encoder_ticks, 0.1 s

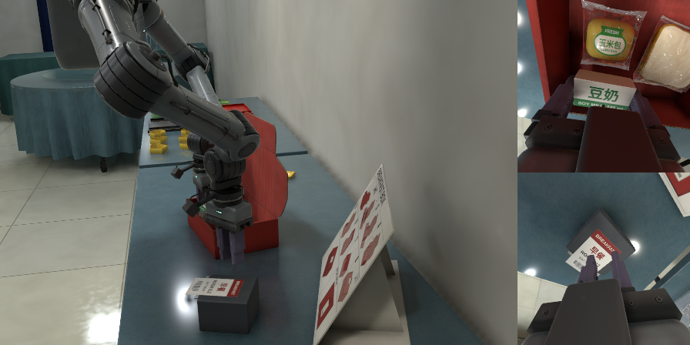R joints 29 69 -73 117 -56 -35 83, 261 -330 931, 1 1 -100, 64 -77 0, 26. L joints 36 42 -96 107 -53 -49 156, 213 168 851, -1 0 -100, 27 -96 0, 85. Torso joints 629. Base. Camera 222 -1498 1479, 9 95 -30, 99 -10 -4
2373,2838,1212,3378,1407,1652,2997,26,2452,2521,960,3261,1441,1495,3821,85,629,0,0,2048

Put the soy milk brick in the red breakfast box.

2372,2838,1212,3378,1408,1652,2997,26,2445,2505,927,3200,1526,1514,3756,82,629,0,0,2048
